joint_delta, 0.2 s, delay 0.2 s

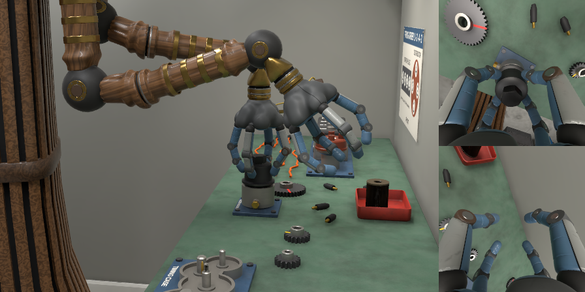R joints 23 -4 -1 113 0 -68 63, 636 -465 216, 60 -24 -76, 0 -95 30, 79, tips 0 -49 179, 50 0 178, 0 49 179, -50 0 179. L joints -92 48 94 82 -48 -81 150, 514 -162 114, 0 0 -100, 82 -58 0, 66, tips 0 42 181, 43 -1 180, 0 -44 180, -42 0 180. Torso joints 663. Base. Camera 174 -1655 500, 15 97 -21, 99 -16 0

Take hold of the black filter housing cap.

R500500500500500500500499t500500500i500500500m500500500r500500500 L499487486499512491436483t500475488i468500485m500533484r532500484 B500500500
